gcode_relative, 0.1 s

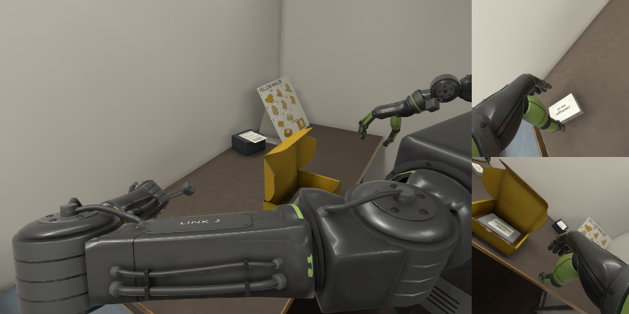R 424 -325 1015, 18 10 -98, 85 48 20, 55, tips 15 12 124, 21 81 125, 3 82 126, -13 82 121, -27 84 109. L 558 393 879, 13 6 -99, -98 -11 -14, 85, tips 15 4 125, 21 -96 127, 4 -97 126, -13 -98 121, -27 -95 107. Base. Camera -73 454 1396, 78 -43 -46, -50 -86 -4

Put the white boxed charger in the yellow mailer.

T1 G91 G1 X0.4 Y0.1 Z-0.1 A0.0 B0.0 C0.0 S54.9
T2 G91 G1 X3.2 Y1.1 Z-9.9 A-0.8 B1.6 C-0.1 S82.4
T2 M100 (thumb) 0.1 -1.3 -0.7
